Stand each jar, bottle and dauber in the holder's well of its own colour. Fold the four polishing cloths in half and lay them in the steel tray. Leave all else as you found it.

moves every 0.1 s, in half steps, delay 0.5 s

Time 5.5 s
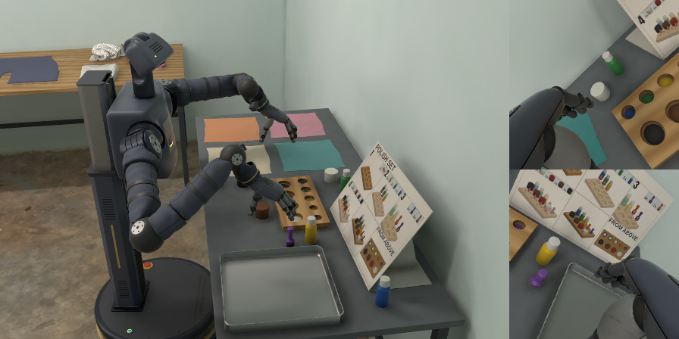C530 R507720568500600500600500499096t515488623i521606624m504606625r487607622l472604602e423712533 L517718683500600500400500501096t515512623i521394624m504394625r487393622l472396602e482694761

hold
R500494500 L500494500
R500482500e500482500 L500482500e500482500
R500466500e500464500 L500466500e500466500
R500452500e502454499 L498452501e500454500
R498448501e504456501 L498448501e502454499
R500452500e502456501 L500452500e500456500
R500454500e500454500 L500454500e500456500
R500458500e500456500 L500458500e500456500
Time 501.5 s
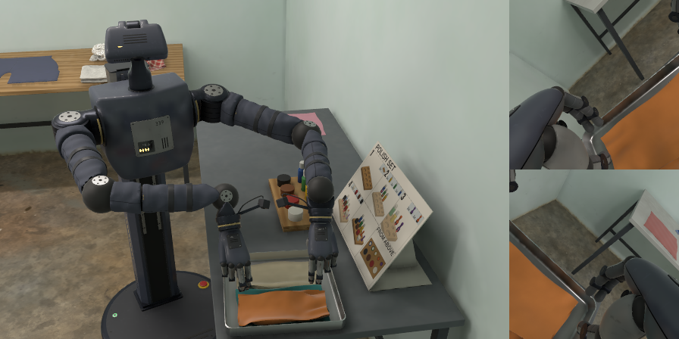C530 R485732511500600498526499404044t515518624i524576626m506576625r490540566l478539560e397677529 L533732517500600499501501600043t515482624i524424626m507424626r490459566l478461559e537683622

R485482501498494500500e481482492 L487482512498492502500
R492488500498496500500 L490488508498494500500
hold
hold
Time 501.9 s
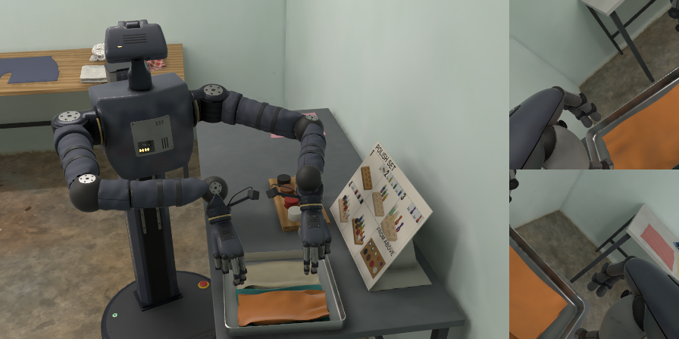C530 R480725511502600494533494406050t515514624i524579626m506579625r490540566l478539560e391673526 L529725522502600494492506599050t515485624i524421626m507421626r490459566l478461559e539681628

hold
hold
B498500499
B492500500
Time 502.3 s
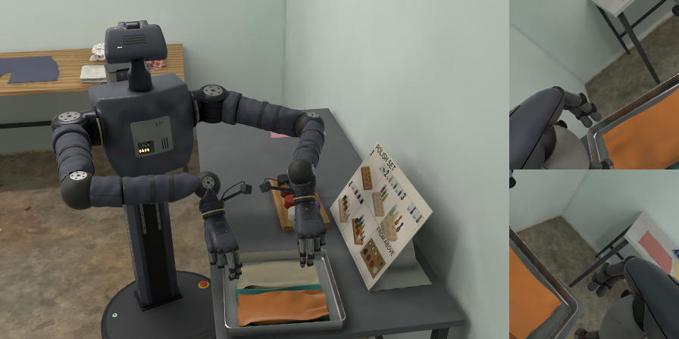C530 R478722511503600493536492407050t515514624i524579626m506579625r490540566l478539560e388671524 L527722523502600492487508599050t515485624i524421626m507421626r490459566l478461559e540680630

B483500500
B473500500
L496494507 B465500500
B457500501
B450500501
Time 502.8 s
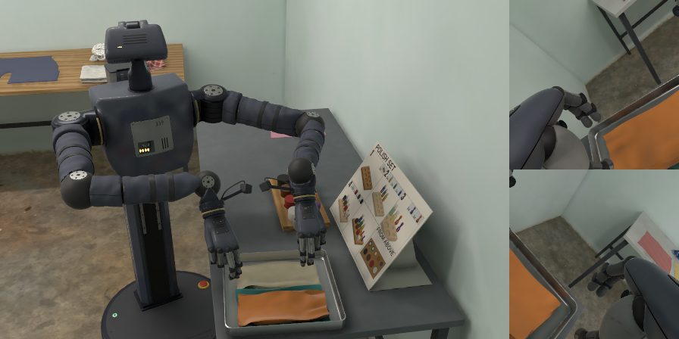C530 R478723511502600493536492407050t515514624i524579626m506579625r490540566l478539560e387671526 L527723523502600493488507599050t515485624i524421626m507421626r490459566l478461559e539680631

B443500501
B438500500
B434500501
B431500501
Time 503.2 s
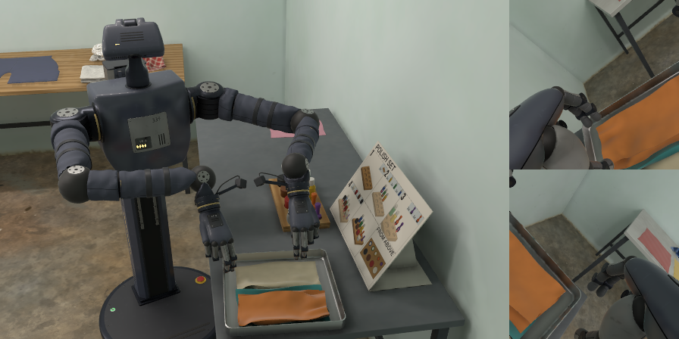C530 R473722522502600493536493407050t515514624i524579626m506579625r490540566l478539560e381671538 L521723535502600493487507599050t515485624i524421626m507421626r490459566l478461559e533680644

B430500501
B429500500
B430500501
B432500501
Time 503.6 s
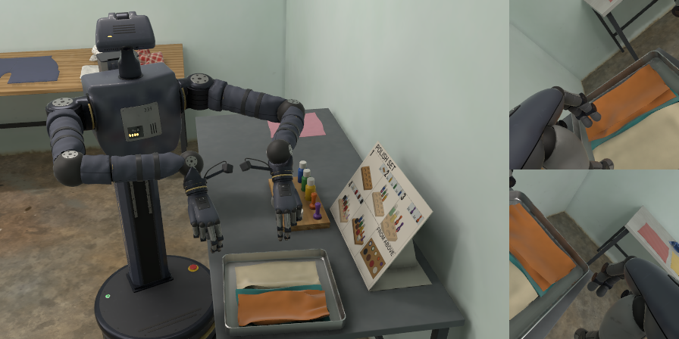C530 R462722545502600493536492407050t515514624i524579626m506579625r490540566l478539560e370671562 L510723557502600493487507599050t515485624i524421626m507421626r490459566l478461559e522680667

B436500501
B440500500
B445500501
B452500501
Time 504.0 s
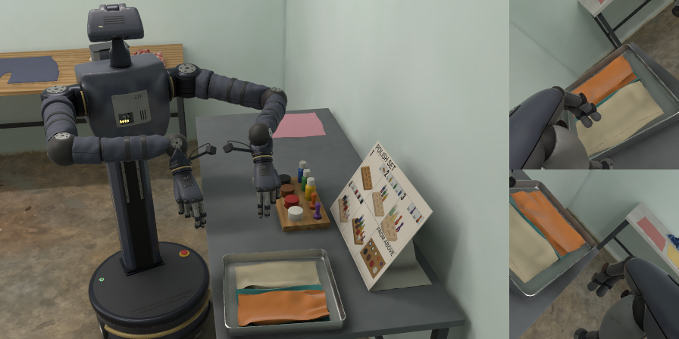C530 R449722572502600493536492407050t515514624i524579626m506579625r490540566l478539560e356671589 L497723585502600493487508599050t515485624i524421626m507421626r490459566l478461559e508680694

B460500500
B468500500
B476500500
R501502496 B486500500
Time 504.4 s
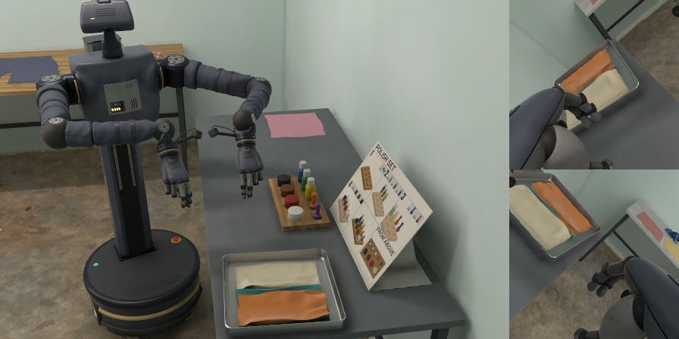C530 R437722596502600493537492407050t515514624i524579626m506579625r490540566l478539560e345671612 L485722609502600492487508599050t515485624i524421626m507421626r490459566l478461559e497680718

B495500501
B500500504
B503500511
B504500519
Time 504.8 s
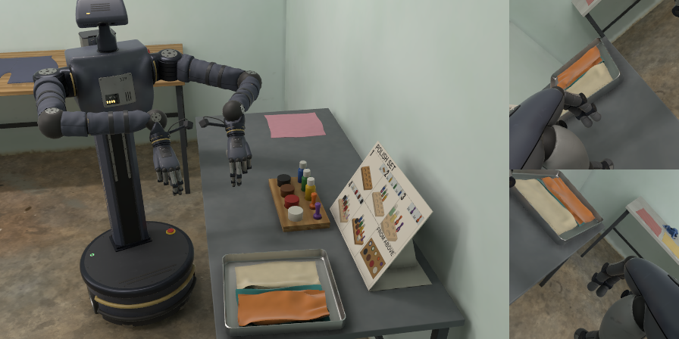C530 R430722611503600492537492407050t515514624i524579626m506579625r490540566l478539560e339671625 L478722624502600492487508599050t515485624i524421626m507421626r490459566l478461559e490680731

B506500527
R501498502500498500500 L503498503 B507500534
R504500501 B509500541
L502502501 B511500547
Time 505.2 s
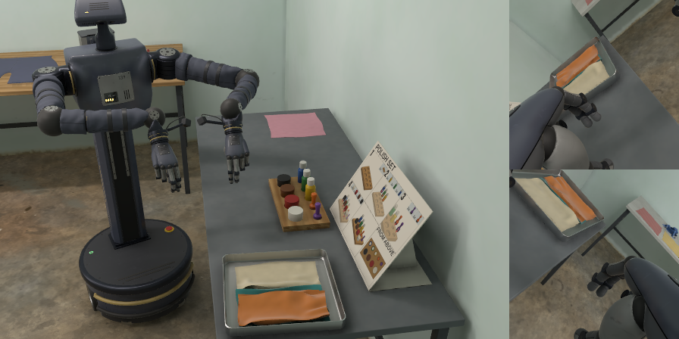C530 R430722613503600493537492408050t515514624i524579626m506579625r490540566l478539560e340671625 L478723626502600493486508599050t515485624i524421626m507421626r490459566l478461559e490680734

Le501492503 B512501553
L501500503 B513501560
B514501565
R501500503 B515501569
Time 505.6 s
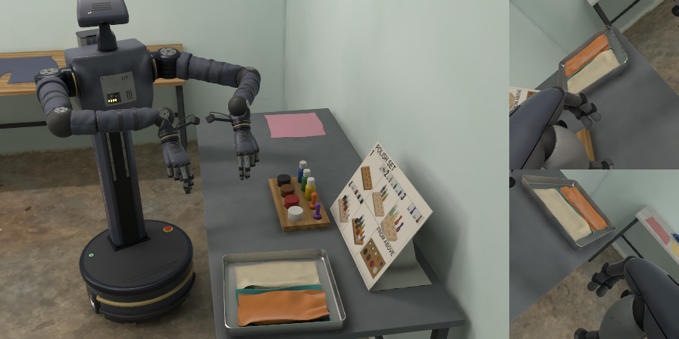C530 R442722618503600493546492412050t515514624i524579626m506579625r490540566l478539560e353671622 L489722636503600493478508597050t515485624i524421626m507421626r490459566l478461559e492680744

B516501573
L500500500500498500500 B517501577
B518501580
L500500503 B518501582
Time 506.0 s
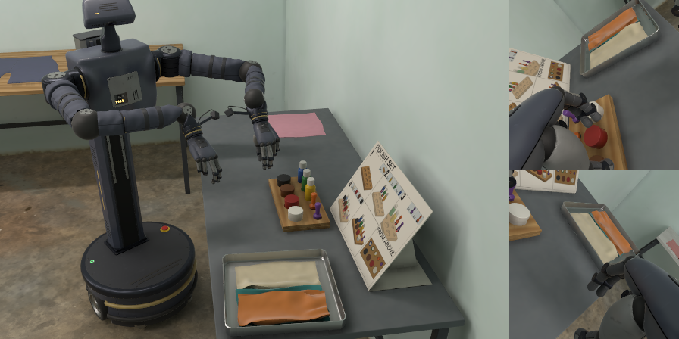C530 R465722630504600494560492420050t515514624i524579626m506579625r490540566l478539560e377671619 L508722655504600493462508592050t515485624i524421626m507421626r490459566l478461559e493679764

B518502584
R499498501 L499500501 B518502585
B519502585
B519502584
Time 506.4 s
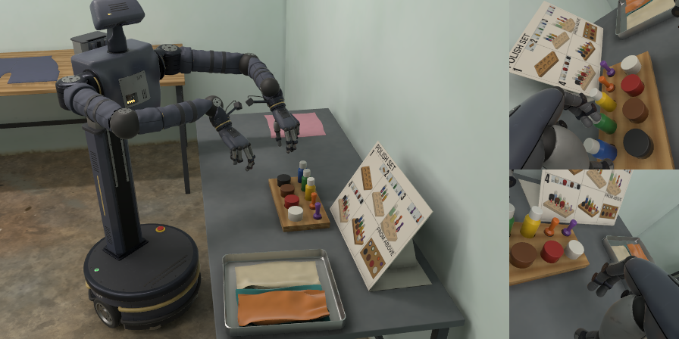C530 R491722652506600495576493435050t515514624i524579626m506579625r490540566l478539560e409671622 L528722686505600495442508581050t515485624i524421626m507421626r490459566l478461559e489679789

R500500500 B518502583
B518502581
B517502579
B517502576
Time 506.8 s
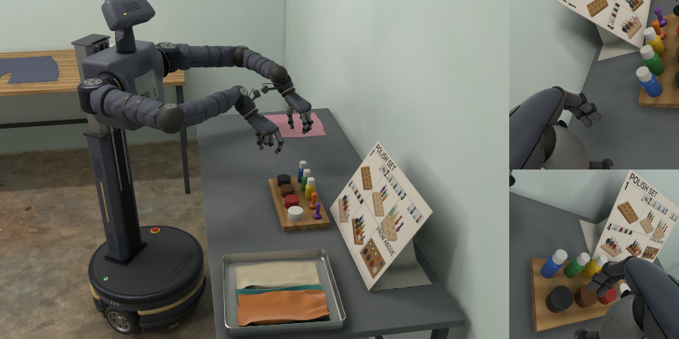C530 R514722683507600496590493457050t515514624i524579626m506579625r490540566l478539560e442671634 L541722725507600496423508564050t515485624i524421626m507421626r490459566l478461559e477679815

B516502572
B515501567
B513501562
B512501558
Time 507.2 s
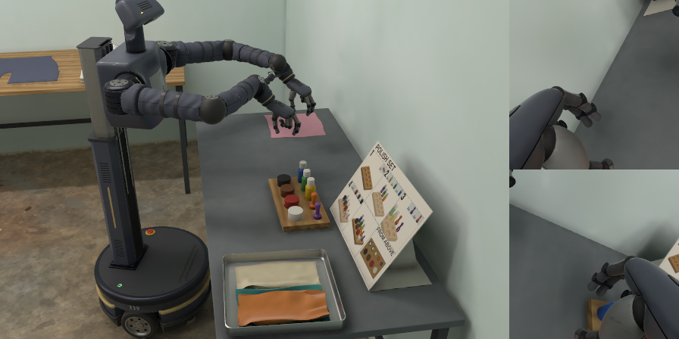C530 R529722718507600498598493480050t515514624i524579626m506579625r490540566l478539560e471671652 L545722766507600498410508543050t515485624i524421626m507421626r490459566l478461559e461679837

R498498498 L500498498 B511501553
B510501547
R500500498 B509501540
R500500496 B507501532
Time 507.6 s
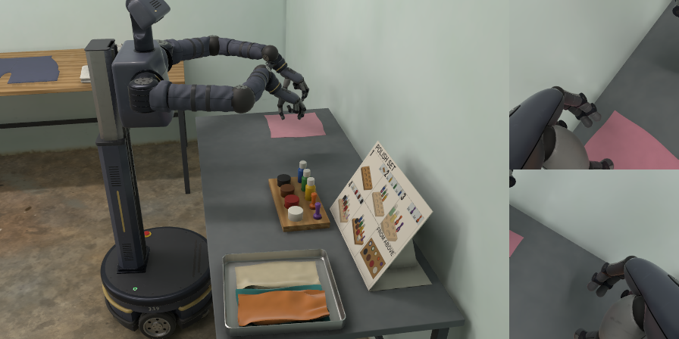C530 R534722750507600500600493501050t515514624i524579626m506579625r490540566l478539560e491671673 L540723800508600499403508523050t515485624i524421626m507421626r490459566l478461559e443679852

L500498496 B505501525
B504501518
R500498496 L500498496500502500500 B502501511
hold
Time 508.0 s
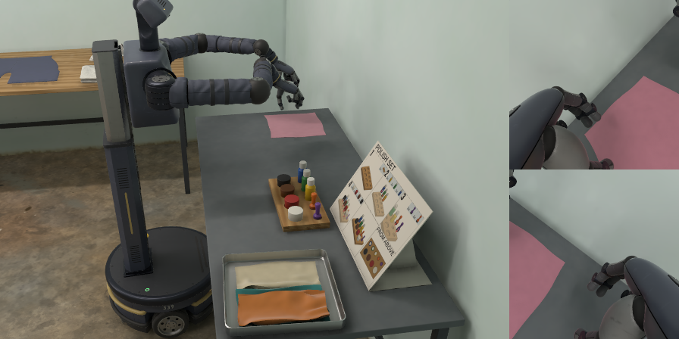C530 R533722774507600501598492516050t515514624i524579626m506579625r490540566l478539560e502671689 L532722824508600500401508508050t515485624i524421626m507421626r490459566l478461559e429679860

hold
hold
hold
hold
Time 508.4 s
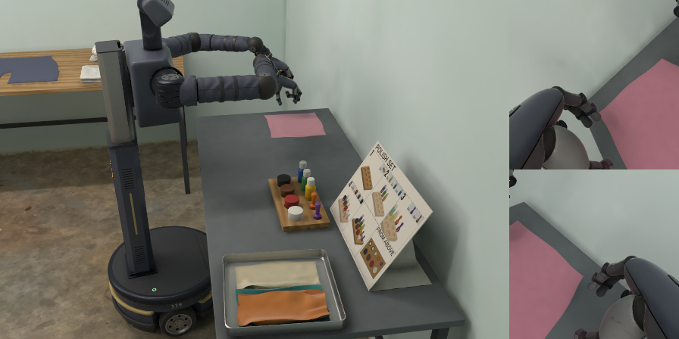C530 R532722784508600501597492523050t515514624i524579626m506579625r490540566l478539560e506671696 L527722833508600501400508502050t515485624i524421626m507421626r490459566l478461559e424679862

hold
R500500500
L500500498
hold
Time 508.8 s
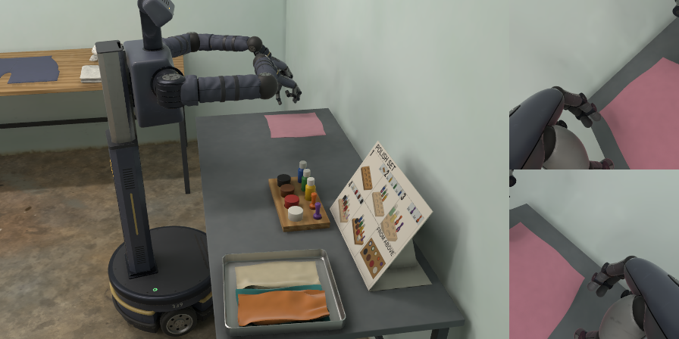C530 R532722783507600501597492523050t515514624i524579626m506579625r490540566l478539560e506671696 L527722833508600501400508502050t515485624i524421626m507421626r490459566l478461559e424679862

hold
R504508500 L504508500 B500500500
R510516501 L510516501
R514526503 L516526503
R518534503500502500500 L520534503
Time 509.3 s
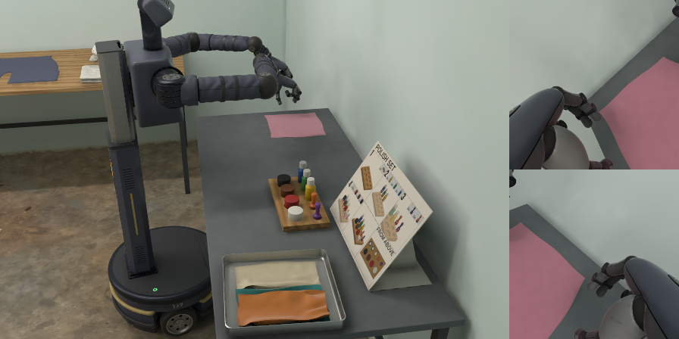C530 R532722784507600501597492523050t515514624i524579626m506579625r490540566l478539560e506671696 L527722834508600501400508502050t515485624i524421626m507421626r490459566l478461559e424679862

R522542504 L524540504
R524546504 L524544504
R524548502 L524546504
R522548504 L524548504500502498500
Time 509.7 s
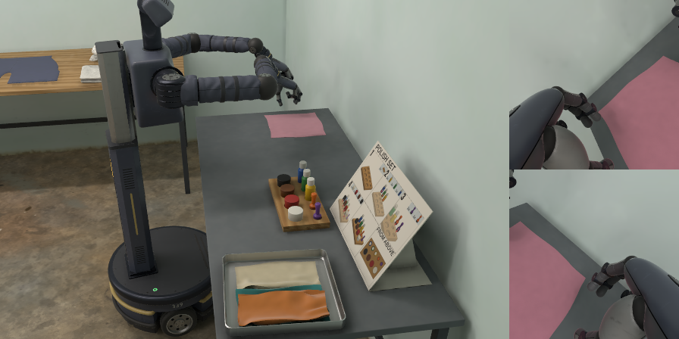C530 R534725784507600501597492523050t515514624i524579626m506579625r490540566l478539560e505673696 L529726834507600501400507502050t515485624i524421626m507421626r490459566l478461559e425681861

R520548503500502498500e495518516 L522548504
R520550503 L520548503
R520548503 L520550503500500500500
R518550503500500500500 L518550503
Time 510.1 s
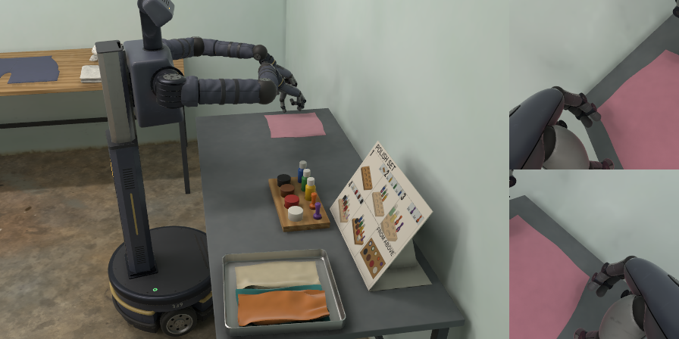C530 R539735785507600501597493522050t515514624i524579626m506579625r490540566l478539560e505678698 L534735835507600501400507502050t515485624i524420626m507421626r490459566l478461559e429685858

R516550503 L516550501
R514548503 L516548503e515514483
R512544503 L512544503
R510538503 L510536503
